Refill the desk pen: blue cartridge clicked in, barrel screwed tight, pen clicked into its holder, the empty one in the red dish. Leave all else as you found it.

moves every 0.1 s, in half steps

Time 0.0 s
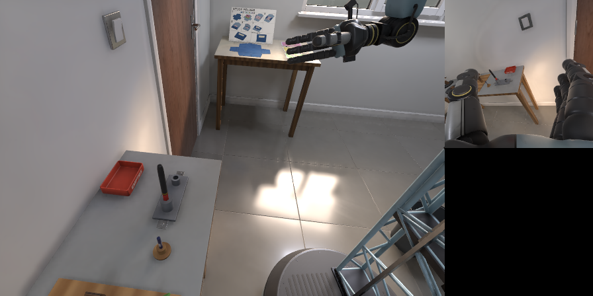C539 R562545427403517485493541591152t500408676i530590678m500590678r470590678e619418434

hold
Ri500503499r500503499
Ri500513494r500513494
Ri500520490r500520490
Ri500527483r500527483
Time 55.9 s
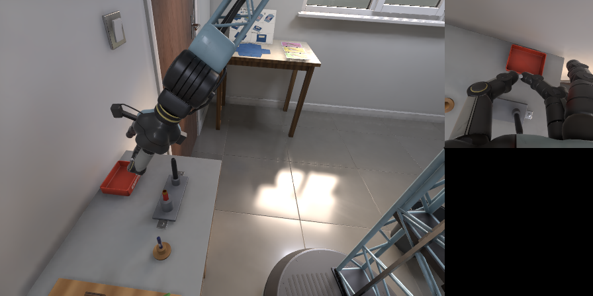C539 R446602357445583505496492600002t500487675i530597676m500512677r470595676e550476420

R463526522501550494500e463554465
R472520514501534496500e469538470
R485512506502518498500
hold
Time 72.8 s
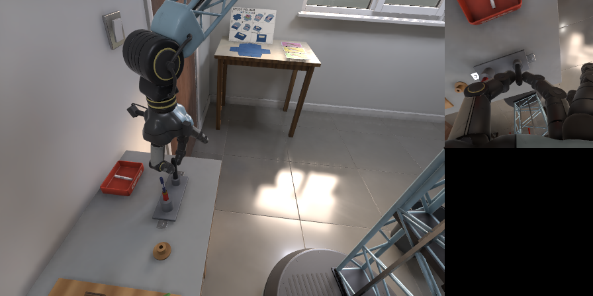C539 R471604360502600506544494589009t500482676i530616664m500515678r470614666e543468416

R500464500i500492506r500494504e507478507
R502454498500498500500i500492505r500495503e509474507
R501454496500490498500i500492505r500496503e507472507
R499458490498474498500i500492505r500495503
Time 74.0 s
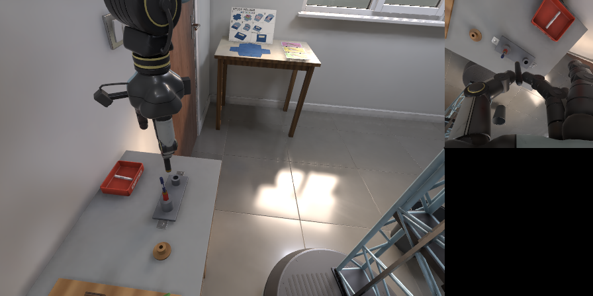C539 R470580350498600503453496588009t500482676i530599675m500515678r470602674e543451416

R496470474500432500500e495478495
R498474474500432500500
R496472472500434502500r500497501
R496474474500434502500
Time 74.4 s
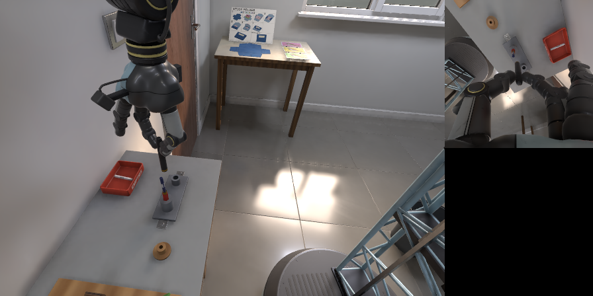C539 R469575344496600502418496557009t500482676i530599675m500515678r470597675e542446414

R496478474500432502500e493484491
R497484476500434502500r500497501e495494495
R498492476502438502500e491496491
R499504482502454502500e491502493
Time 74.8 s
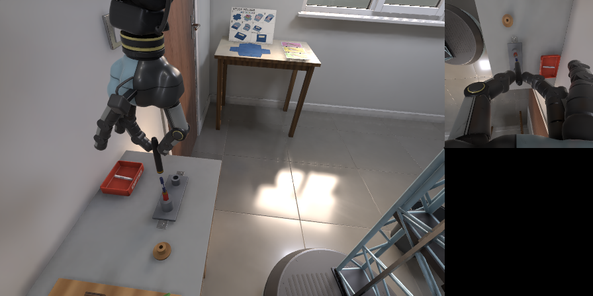C539 R469572339494600501401494515009t500482676i530599675m500515678r470595676e540443413

R500516488500470500500
R499514496500486500500
hold
hold
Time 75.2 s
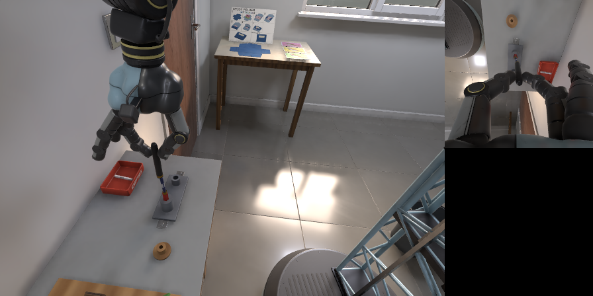C539 R469574339494600500400494505009t500482676i530599675m500515678r470594676e539444412

R500500498
R500500500500500500500
R500500500
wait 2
R500508502
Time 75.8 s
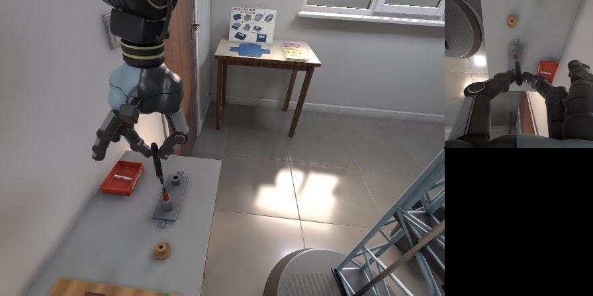C539 R469574338494600500400494505009t500482676i530599675m500515678r470594676e539444412

R501516504500500498500
R502528502
R500534502
R502542502
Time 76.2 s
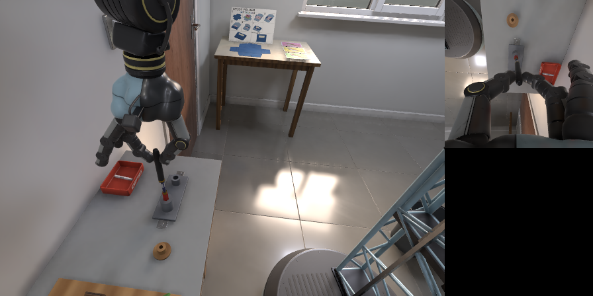C539 R469579339495600500400495505009t500482676i530599675m500515678r470594676e538448412

R502544502
R502540500e496532501
R500530500500498500500
R500520500500488500500
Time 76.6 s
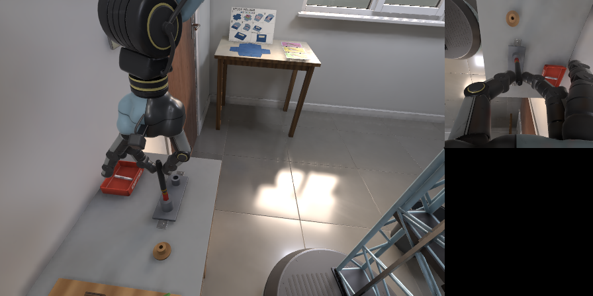C539 R469587339495600500400495505009t500482676i530599675m500515678r470594676e537453411

R502512498502476500500
R502506498502464502500
R500502498502456502500e495496495
R500502500502454500500
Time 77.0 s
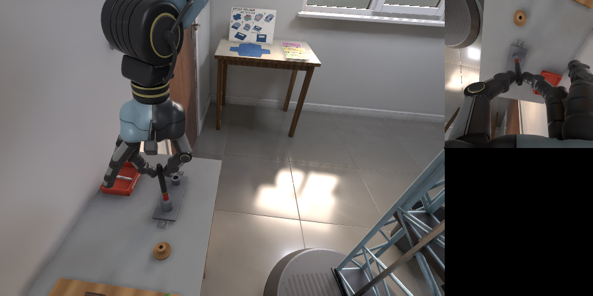C539 R469589339494600500402495482009t500482676i530599675m500515678r470594676e536453410

R502500498502454500500
R502500498502460500500
R502502498502468500500e498500498
R500502498502482500500
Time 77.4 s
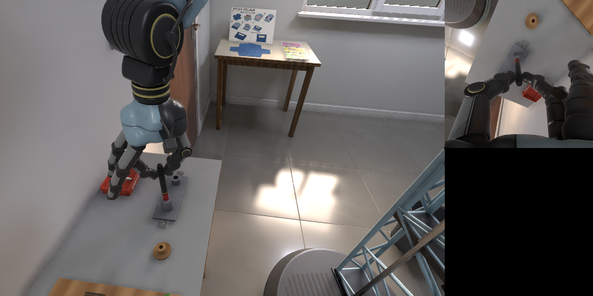C539 R469589339495600500411495455009t500482676i530599675m500515678r470594676e535452409

hold
hold
R498502502499500494500t500509496i500500499m500487495r500501500
R499502504499504490500t500511495m500484493
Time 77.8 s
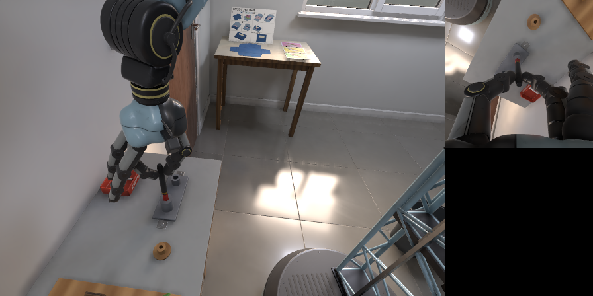C539 R469589339496600500412497452009t500482676i530599675m500515678r470595676e534452409

R498502502499524492500i500499500
R500500500499548496500i500496502m500483493r500499500
R500500500500568500500t500511496
R500500502500580500500e505510505
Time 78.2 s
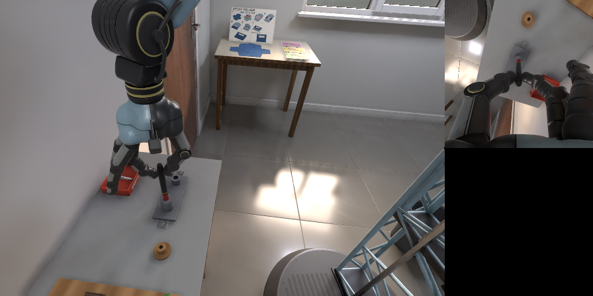C539 R469589339500600500402499480008t500483675i530596676m500514677r470594676e534452408

R500500502500584500500
R500502502500586500500
R500500500500586500500e505510505
R500500500500584500500
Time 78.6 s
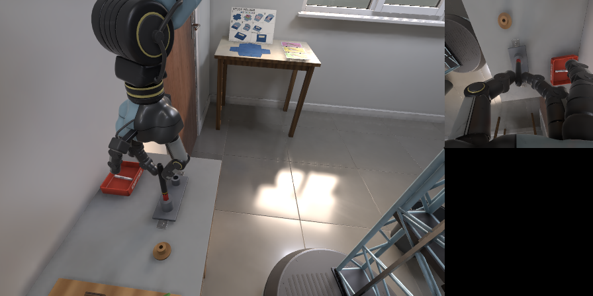C539 R469589339500600500408500539008t500483675i530595677m500514677r470594676e534454409

R500502502498584500500
R502502500500586500500e507510507
R502500500500586500500
R502502500500584500500
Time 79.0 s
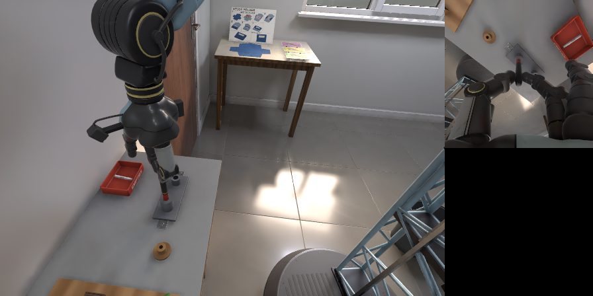C539 R469589339500600500446500584008t500483675i530595677m500514677r470594676e535457410

R500502502500584500500e507510507
R502502500500586500500
R502502500500588500500
R502502500500588500500e507516509
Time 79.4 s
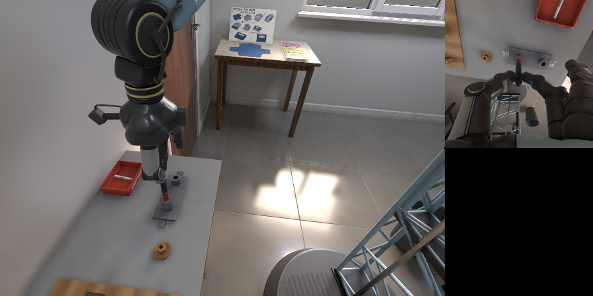C539 R469589339500600501504499600008t500483675i530595677m500514677r470594676e536458411

R502502500500588500500
R502502500498588500500
R500502500500588500500e505516503
R502502500500588500500
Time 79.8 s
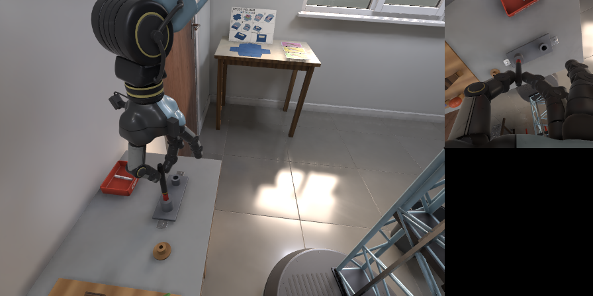C539 R469589339500600500562500578008t500483676i530595677m500514677r470594676e538462412

R502502500500588500500e509522507
R500502500500590500500
R500502498500590500500
R500502498500588502500e509516507
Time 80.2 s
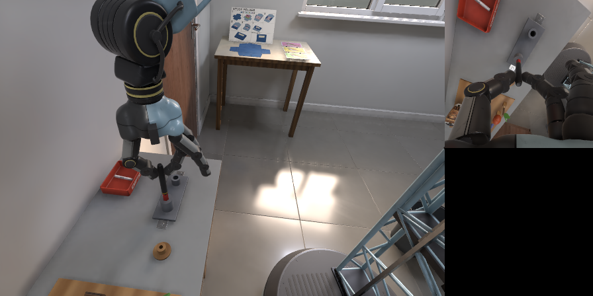C539 R469589339501600500596499526008t500483676i530595677m500514677r470594676e539465413

R500502498500588502500
R500502500500588500500e509524505
R500502500500588500500
R500502500500590500500e511524506
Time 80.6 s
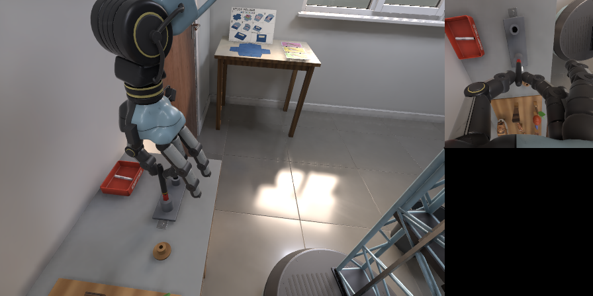C539 R469590339501600500594500465008t500483676i530595677m500514677r470594676e541469414

R500502500500590500500
R500502500500588500500e511524506
R500502500500578500500t500512495m500484494
R500502500500566500500
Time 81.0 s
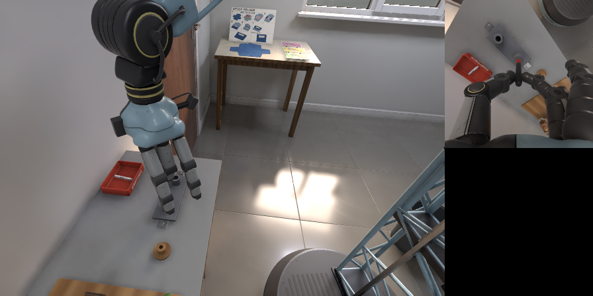C539 R469590339501600500557499418008t500483675i530595677m500514677r470594676e543473415

R500502500500540500500
R500502500500516500500
hold
hold
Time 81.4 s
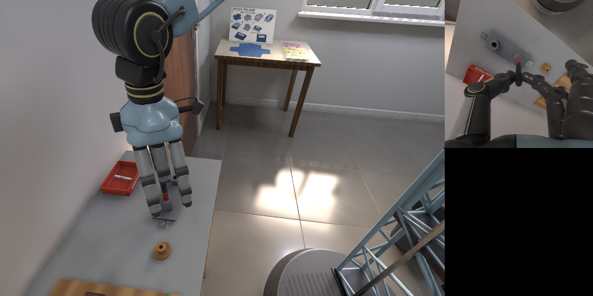C539 R469590339501600500541499409009t500482676i530595677m500515678r470594676e543474416

Rt500506498m500491497
Rt500501500m500499500
Rt500499500m500501500
R500502500500494500500
R500502500500474500500t500499500e500500500
R498500500500452500500t500499500m500501500
R500500500500430500500t500495500m500504500
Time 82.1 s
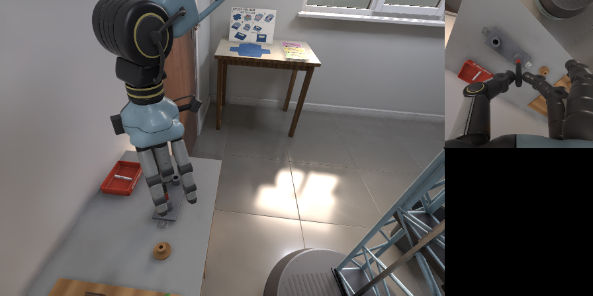C539 R469590339501600500555499417012t500481676i530595677m500517678r470594676e543474416

R500500498500418502500t500493500i500515492m500507500r500514493e491482495
R500500498500412502500t500495500i500520488m500505500r500517491
R500498500500410500500i500520487r500517490e491480495
R500498500500410500500i500515489r500516489
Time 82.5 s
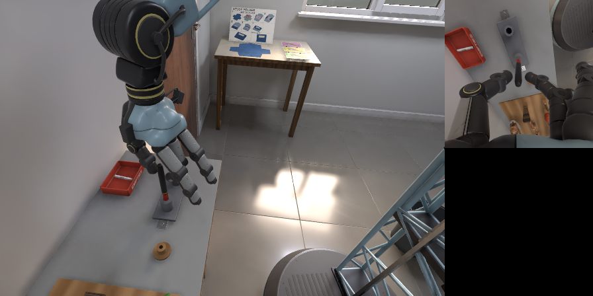C539 R469590339500600500593500463024t500475676i530612666m500522678r470610668e541469414

R500500500500412500500i500511492r500513490e493482497
R500500500500412500500i500507494r500510492
R500500500500412500500e491486493
R498498500500410500500i500501499
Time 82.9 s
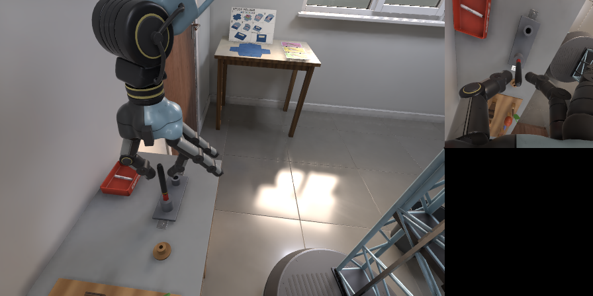C539 R469590339500600500597500525024t500475676i530621660m500523678r470624658e539465413

R500500500500410500500i500503497e493484495
R500500500500412500500i500503497
R500500500500412500500i500505496e495486497
R500498500500412500500
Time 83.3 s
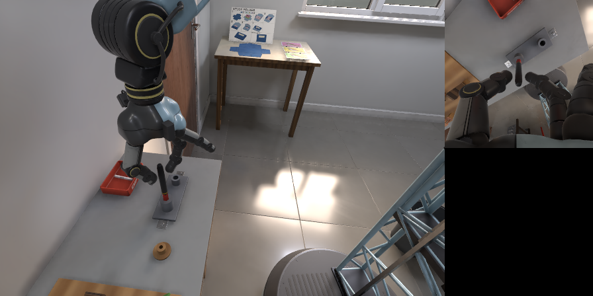C539 R469590339500600500563500577024t500475676i530620661m500523678r470624657e537462412

R500498500500412500500i500505496e496488499
R500500500500412500500
R500500500500412500500
R500500500500412500500e495484497
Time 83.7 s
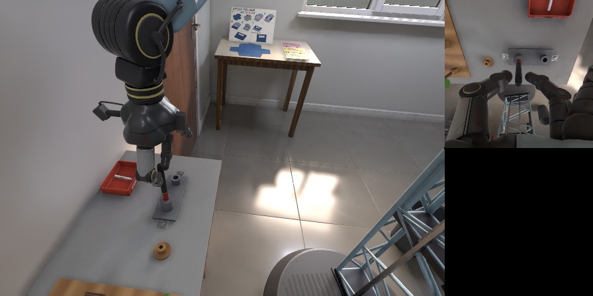C539 R469590339500600500506500600024t500475676i530624657m500523678r470624657e536459411

R500500500500414500500
R500500500500416500500e497492496
R500502500500416500500
R500498500500416500500
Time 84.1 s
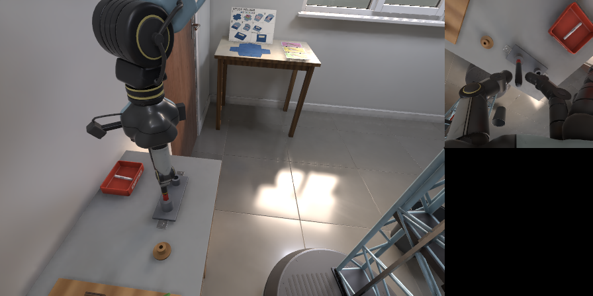C539 R469590339500600500448500585024t500475676i530625657m500523678r470624657e535457410

R500496500500414500500e498488498
R502500500500414500500
R500500500500416500500
R500500498500416500500e495492495
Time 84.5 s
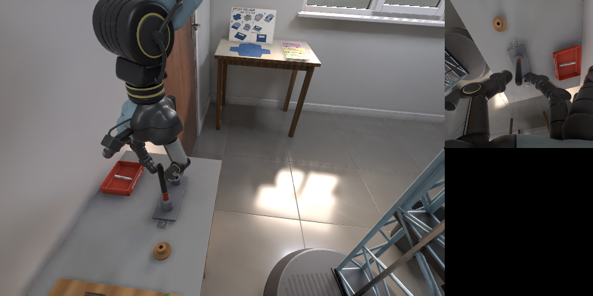C539 R469590339500600500408500540024t500475676i530625657m500523678r470624657e534454409

R500498498500416500500
R500500500500416500500e495496495
R500500502500416500500
R502502500500424500500e500496500
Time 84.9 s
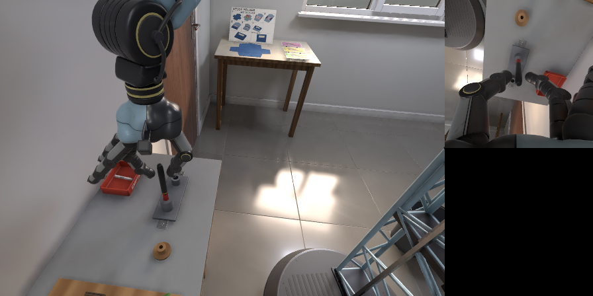C539 R469590339500600499402500482024t500475676i530625657m500523678r470624657e534453408

R500498498500436500500
R500498498500460500500
hold
hold
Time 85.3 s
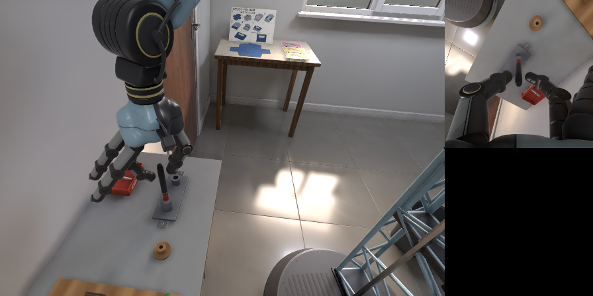C539 R469590339500600499412500452024t500475676i530625657m500523678r470624657e533452408

hold
Rt500503500m500497500
Rt500505500m500495500
Rt500505500
Rt500505500m500495500
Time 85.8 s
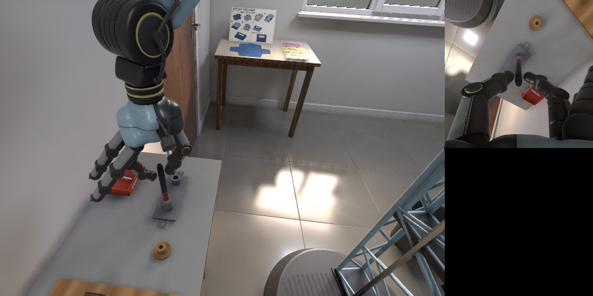C539 R469590339500600499412500453017t500479676i530625657m500519678r470624657e533452408

Rt500505500m500495500
Rt500505500m500495500
Rt500501500m500499500
R500500500500502500500t500504498i500498502m500492497r500498502
R500502500500522500500t500508496i500494505m500486494r500493506
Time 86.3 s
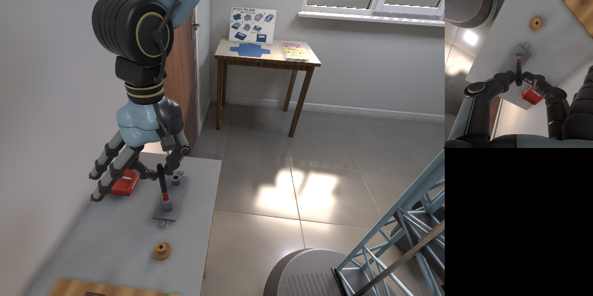C539 R469590339500600499412500453011t500482676i530625657m500516678r470624657e533452408

R500500500500548500500t500511495i500493506m500482492e500506500
R500500500500570500500i500493506r500492506
R500500500500580500500t500511496i500492506r500492506e505510505
R500500500500584500500i500492506r500492506
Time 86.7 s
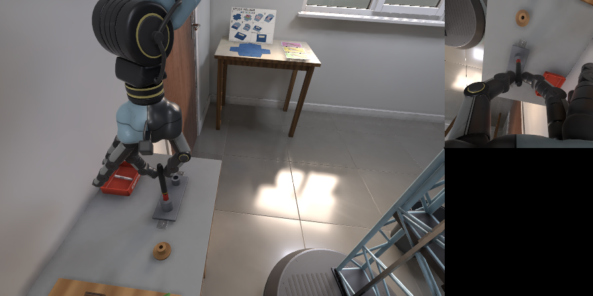C539 R469590339500600500400500494008t500483675i530616664m500515678r470615665e534453408

R500500500500584500500i500492506r500492505e505510505
R500500500500584500500i500492505r500492505
R502500500500586500500i500495503r500492505e507510507
R500500500500586500500m500483493r500492505
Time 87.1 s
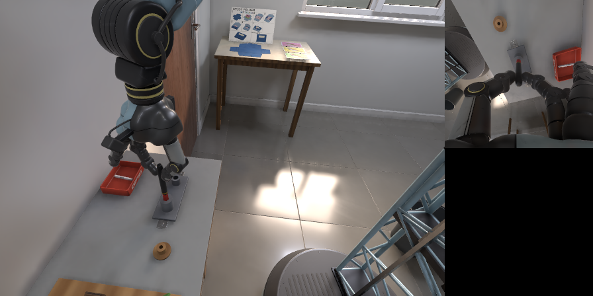C539 R469590339500600500415500552008t500483675i530606671m500515678r470605672e534455409

R500500500500584500500i500496502r500494503e507512507
R500500500500584500500
R502500500500586500500i500495503e507510507
R502500500500586500500i500496502r500497501
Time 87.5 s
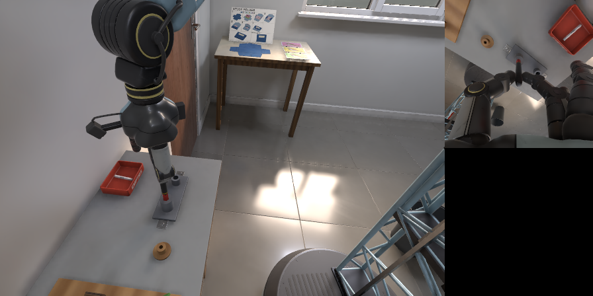C539 R469590339500600500459500591008t500483675i530602673m500515678r470599675e535457410

R500500500500586500500e507516507
R500500500500586500500i500498501r500496501
R500500500500588500500i500498501r500498501
R502500500500588500500e505512505
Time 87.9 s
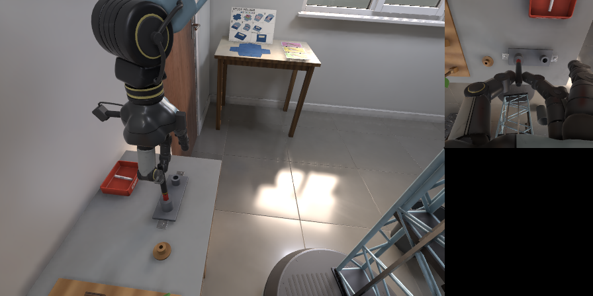C539 R469590339500600500520500598008t500483675i530599675m500515678r470595676e536460411

R500500500500588500500
R502500500500588500500
R500500500500588500500e507518505
R500500500500588500500
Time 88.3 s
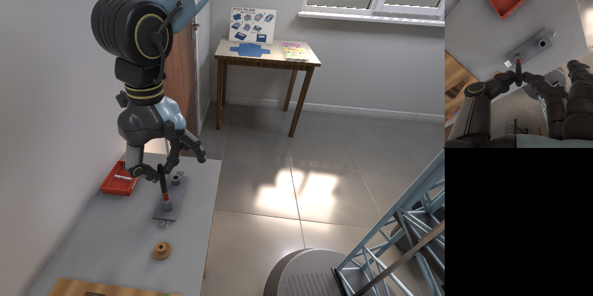C539 R469590339500600500573500568008t500483676i530598675m500515678r470595676e538462412

R500500500500590500500e509522507
R500500500500590502500
R502500500500588500500e511518508
R502500500500588500500
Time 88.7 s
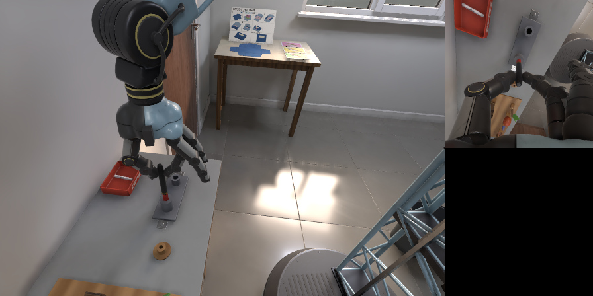C539 R469590339500600500599500511008t500483676i530598675m500515678r470595676e539466414

R500500500500588500500e507520503
R500500500500588500500
R500500500500590500500e509524505
R500500500500590500500
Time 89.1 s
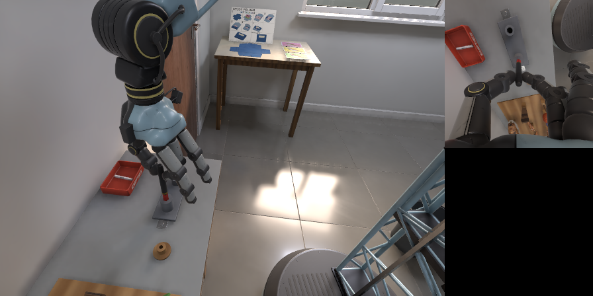C539 R469590339501600500587499451008t500483676i530598675m500515678r470595676e541470415

R500500500500588500500e511522506
R500500500500578500500
R502500500500566500500e508522503
R500500500500540500500
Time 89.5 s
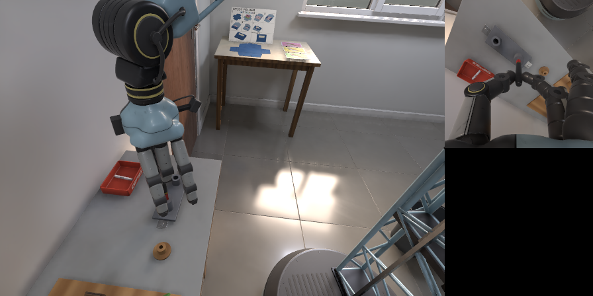C539 R469590339500600499548499412008t500483676i530598675m500515678r470595676e543474416

R500500500500516500500
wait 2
Rt500509497i500499500m500486495
Rt500503499m500495498
Rt500499500i500501500m500501500
